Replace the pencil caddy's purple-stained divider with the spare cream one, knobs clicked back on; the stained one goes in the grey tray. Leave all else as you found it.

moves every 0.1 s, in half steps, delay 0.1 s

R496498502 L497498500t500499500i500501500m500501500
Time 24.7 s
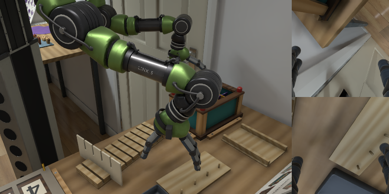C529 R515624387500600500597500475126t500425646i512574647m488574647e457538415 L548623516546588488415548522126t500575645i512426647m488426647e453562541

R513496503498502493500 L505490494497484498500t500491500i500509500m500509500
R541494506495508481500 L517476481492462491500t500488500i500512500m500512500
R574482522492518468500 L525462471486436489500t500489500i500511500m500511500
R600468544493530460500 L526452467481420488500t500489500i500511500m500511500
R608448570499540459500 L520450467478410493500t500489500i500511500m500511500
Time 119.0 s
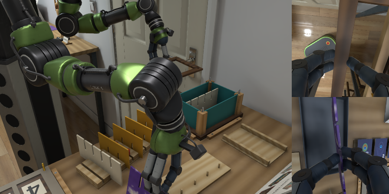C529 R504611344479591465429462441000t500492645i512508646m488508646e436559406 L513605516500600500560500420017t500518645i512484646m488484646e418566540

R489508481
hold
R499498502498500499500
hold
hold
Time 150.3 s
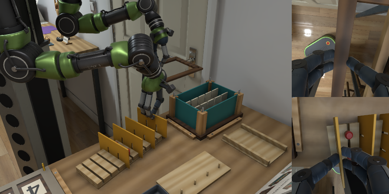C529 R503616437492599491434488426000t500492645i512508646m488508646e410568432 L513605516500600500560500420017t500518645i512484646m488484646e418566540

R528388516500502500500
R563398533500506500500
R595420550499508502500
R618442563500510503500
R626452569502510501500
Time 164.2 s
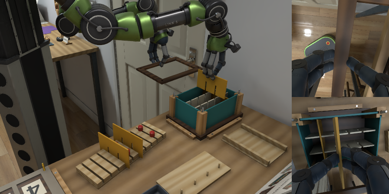C529 R558598464489599491421486440000t500492645i512507647m488507646e465545443 L513605516500600500560500420017t500518645i512484646m488484646e418566540

R498540499
R497552500
R497558500
R496552499
R497542498500500500500
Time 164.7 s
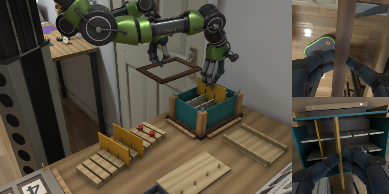C529 R558606464489599491421486440000t500492645i512507647m488507646e465545443 L513605516500600500560500420017t500518645i512484646m488484646e418566540

R497524498
hold
hold
hold
hold
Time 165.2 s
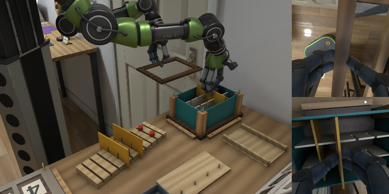C529 R558612464489599491421486440000t500492645i512507647m488507646e465545443 L513605516500600500560500420017t500518645i512484646m488484646e418566540

R497512500
R497524500
R497536500
R498536499t500511495i500490495m500491496
R497528498t500504499i500496499m500497499
Rt500499500i500501500m500501500
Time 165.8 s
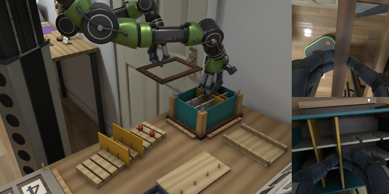C529 R558618464489599491421486440000t500491645i512507646m488507646e467544443 L513605516500600500560500420017t500518645i512484646m488484646e418566540

Rt500498500i500502500m500502500
R496502499t500497500i500503500m500503500
Rt500496500i500504500m500504500
hold
Rt500498500i500504500m500503500
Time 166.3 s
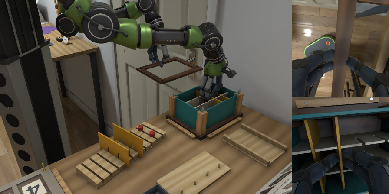C529 R558619464489599491421486440007t500487645i512511647m488511647e467544443 L513605516500600500560500420017t500518645i512484646m488484646e418566540

Rt500499500
R497490500
R496476499t500499500m500501500
R494452498
R489422491
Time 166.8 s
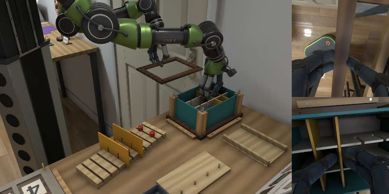C529 R558617464489599491421486440011t500486645i512514647m488514647e466544443 L513605516500600500560500420017t500518645i512484646m488484646e418566540

R461420475500498500500
R423444449500496500500
R385478427499492502500
R365498413499490502500
R358506409500490503500
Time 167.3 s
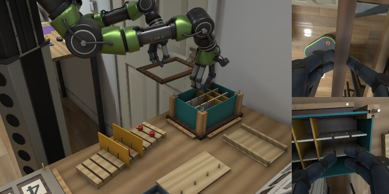C529 R543606454490599491424486437012t500485645i512514647m488514647e449557438 L513605516500600500560500420017t500518645i512484646m488484646e418566540

R358508409500490503500
R360510410500490503500
R359510411498490503500
R359510411498490503500
R359508411498490503500
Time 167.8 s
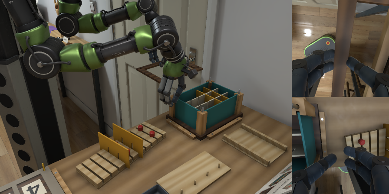C529 R514608435490599490428486432012t500485645i512514647m488514647e422566432 L513605516500600500560500420017t500518645i512484646m488484646e418566540

R359508411499490502500
R360508410499490502500
R374516421499492502500
R401528439499494502500
R435532460
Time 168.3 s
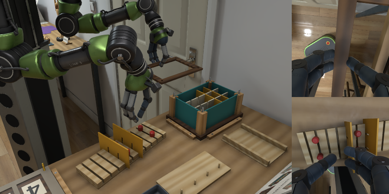C529 R488610418490599489433486428012t500485645i512514647m488514647e399568433 L513605516500600500560500420017t500518645i512484646m488484646e418566540

R467524480499498502500
hold
hold
R497500500
hold
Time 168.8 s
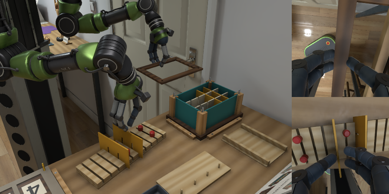C529 R484614416490599489433485427012t500485645i512514647m488514647e396568435 L513605516500600500560500420017t500518645i512484646m488484646e418566540

R497500500499500502500
R498516503498498503500
R500532507495498506500
R500540507
R499536504t500503501i500495500m500496500
R499524502t500504501i500494500m500495500
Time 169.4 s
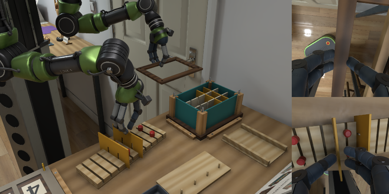C529 R484618416487598486435481427012t500485645i512514647m488514647e397568434 L513605516500600500560500420017t500518645i512484646m488484646e418566540

R497514500t500504500m500495500
Rt500506500i500494500m500495500
Rt500506500i500494500m500495500
Rt500501499i500498499m500499499
Rt500506496i500494496m500495497
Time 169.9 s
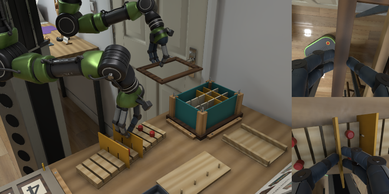C529 R484621416487598486435481427001t500490647i512508648m488508647e397568434 L513605516500600500560500420017t500518645i512484646m488484646e418566540

Rt500512493i500490494m500490495
Rt500516492i500488494m500488495
R497492500
R497480500t500514493
R499456502m500489495
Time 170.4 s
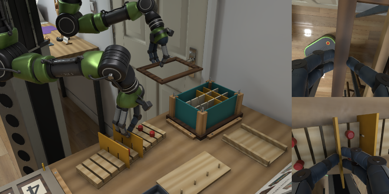C529 R484621416487598486435481427000t500491645i512507646m488507646e397568434 L513605516500600500560500420017t500518645i512484646m488484646e418566540

R499430502
R522416514
R559416538500504500500
R598428563500508500500
R623442580500510500500
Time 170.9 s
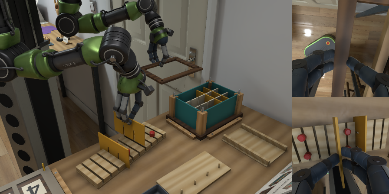C529 R489607420487598486434481428000t500492644i512507646m488507646e405568432 L513605516500600500560500420017t500518645i512484646m488484646e418566540

R632450587501512498500
R636454589502512497500
R636454589502512497500
R634454588502512497500
R634454588502512497500
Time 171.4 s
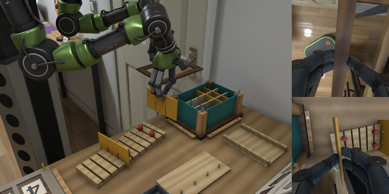C529 R514598435486598487428481433000t500492644i512507646m488507646e427565432 L513605516500600500560500420017t500518645i512484646m488484646e418566540

R634454588502512497500
R632462587502512497500
R628474583502510497500
R601502565502508497500
R561536539
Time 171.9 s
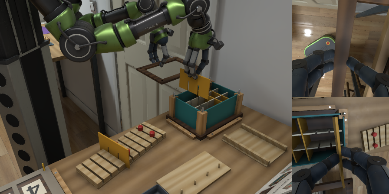C529 R545589456486598490422483439000t500492644i512507646m488507646e458551440 L513605516500600500560500420017t500518645i512484646m488484646e418566540

R523550516
R502538501
R495518496
hold
hold
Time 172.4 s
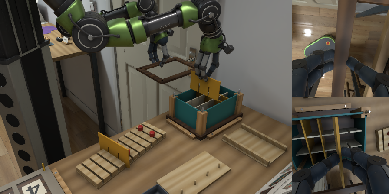C529 R551596459487599491421484440000t500492644i512507646m488507646e459550441 L513605516500600500560500420017t500518645i512484646m488484646e418566540

hold
hold
hold
R495500496502500497500
R493500492
